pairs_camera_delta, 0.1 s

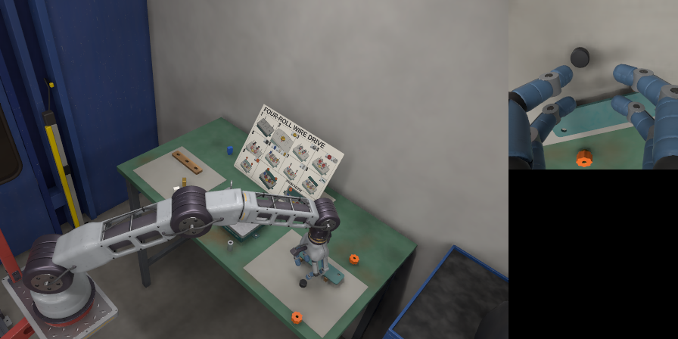R 176 319 1330, -10 75 66, -51 -61 61, 39, tips 18 -27 147, 18 28 146, -18 27 147, -18 -28 146. Base. Camera 1156, 9 -75 -65

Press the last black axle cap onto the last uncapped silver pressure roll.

position x=+9 y=+23 z=+2 rotation rx=-0.1 ry=+0.2 rz=-0.2 grip=-1 thumb thumb_x=+0 thumb_y=+0 thumb_z=+0 index index_x=+0 index_y=+0 index_z=+0 middle middle_x=+0 middle_y=+0 middle_z=+0 ring ring_x=+0 ring_y=+0 ring_z=+0 | base forward=+0 left=+0 turn_left=+0.0
